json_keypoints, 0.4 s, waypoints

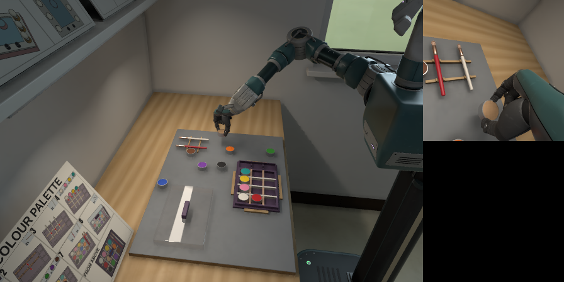R 568 -265 79, 1 0 -100, 71 -70 1, 18, tips 15 23 124, 15 68 125, 6 44 64, -9 41 57, -21 41 52. Base. Camera 475 836 798, 10 -81 -57, -99 -13 1
{"arm": {"points": [567.1, -264.8, 198.8, 554.5, -252.0, 78.7, 581.4, -278.6, 79.0], "thumb": [14.6, 23.0, 124.2], "index": [14.6, 68.0, 125.1], "middle": [6.3, 43.7, 64.2], "ring": [-9.4, 41.0, 57.3], "little": [-21.5, 41.1, 51.7]}, "base": [0.0, 0.0, 0.000]}

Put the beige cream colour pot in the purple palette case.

{"arm": {"points": [520.1, -176.8, 209.6, 512.4, -168.1, 89.7, 528.5, -184.2, 89.6], "thumb": [15.9, 40.6, 119.5], "index": [17.1, 51.8, 120.4], "middle": [6.3, 45.4, 62.4], "ring": [-10.4, 41.8, 56.7], "little": [-21.2, 41.3, 51.0]}, "base": [-0.1, 0.0, 0.000]}
